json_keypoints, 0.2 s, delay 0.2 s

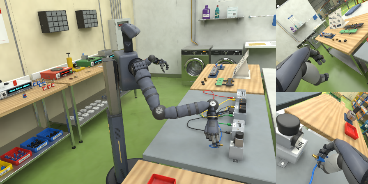R 376 -677 60, 13 -11 -99, -65 -76 0, 10, tips 15 36 124, 24 61 125, 7 61 125, -10 42 56, -22 42 51. L 489 408 244, 32 14 -94, -81 -47 -35, 33, tips 15 -23 124, 23 -71 125, 6 -70 126, -10 -40 66, -21 -39 59. Base. Camera -267 -1622 778, 21 92 -33, 97 -24 -8
{"right": {"points": [360.9, -664.2, 178.7, 385.8, -666.1, 60.3, 366.4, -688.7, 60.4], "thumb": [15.2, 36.1, 124.1], "index": [24.3, 60.8, 125.3], "middle": [7.5, 61.0, 125.3], "ring": [-10.1, 42.4, 56.0], "little": [-22.0, 41.9, 50.9]}, "left": {"points": [450.3, 391.1, 355.9, 467.9, 395.7, 234.4, 510.4, 420.6, 252.9], "thumb": [15.0, -22.8, 124.5], "index": [23.5, -70.5, 125.3], "middle": [6.4, -70.3, 125.7], "ring": [-10.0, -40.2, 66.0], "little": [-21.1, -39.3, 59.5]}, "base": [0.0, 0.0, 0.000]}

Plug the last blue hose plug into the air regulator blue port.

{"right": {"points": [393.1, -690.9, 176.4, 399.5, -683.7, 56.4, 386.4, -698.8, 56.4], "thumb": [18.8, 63.9, 111.3], "index": [21.9, 48.4, 120.7], "middle": [5.7, 46.6, 118.8], "ring": [-10.2, 42.6, 55.8], "little": [-21.3, 41.1, 51.6]}, "left": {"points": [449.8, 391.6, 355.9, 467.5, 396.1, 234.5, 509.8, 421.0, 252.9], "thumb": [15.0, -22.9, 124.5], "index": [23.5, -70.8, 125.4], "middle": [6.4, -70.2, 125.7], "ring": [-10.1, -40.2, 66.0], "little": [-21.6, -39.4, 58.9]}}
